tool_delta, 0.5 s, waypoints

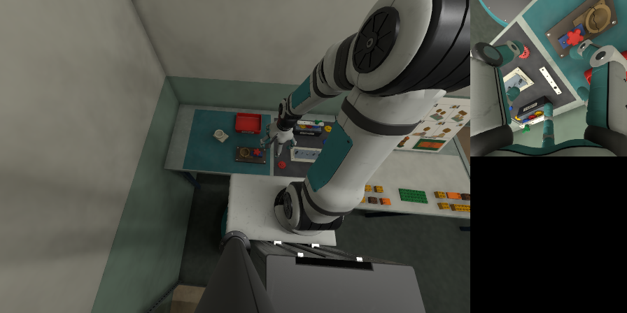R 193 733 366, 1 100 -1, 7 0 100, 108, tips 0 -67 147, 57 -19 147, 35 48 147, -35 48 147, -57 -19 147. Base. Camera 1689, 0 93 37, 100 0 0

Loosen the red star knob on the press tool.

R546499543500501602462t500517500i479507500m487483500r513483500l521507500
